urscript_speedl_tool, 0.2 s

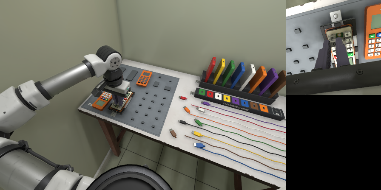R -108 457 378, 1 100 0, -92 0 38, 11. Base. Camera 514, 0 74 68, 100 0 0

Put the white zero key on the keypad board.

speedl(in_tool([0.009, 0.045, 0.026, 0.00, 0.00, 0.00]), a=5)
rq_move(235)
set_base([0.000, 0.000, 0.00])
